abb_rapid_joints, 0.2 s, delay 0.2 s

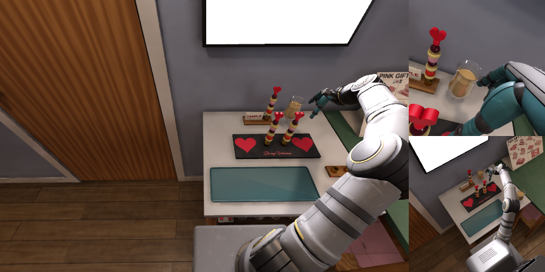R joints 58 41 32 68 9 46 -19, 566 -273 215, 9 31 -95, 95 -31 -1, 55, tips 12 -7 104, 13 84 106, 5 37 62. Torso joints 548. Base. Head -1 50. Camera 17 157 696, 65 -1 -76, -1 -100 0
MoveAbsJ [58.1,40.7,31.8,67.7,9.4,45.7,-19.0], vmax, fine, tool0;
g_MoveTo 55.0;
Set_thumb [12.5,-7.3,104.1];
Set_index [12.8,83.9,105.5];
Set_middle [4.8,36.7,62.2];
Set_torso [547.5];
Set_base [0.0,0.0,0.0];
Set_head [-0.7,49.6];

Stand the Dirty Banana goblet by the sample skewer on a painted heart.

MoveAbsJ [56.8,48.4,30.8,62.2,15.3,39.5,-9.4], vmax, fine, tool0;
g_MoveTo 54.6;
Set_thumb [12.6,-6.6,104.3];
Set_index [12.7,85.4,105.8];
Set_middle [4.7,36.7,62.3];
Set_base [0.0,0.2,0.0];
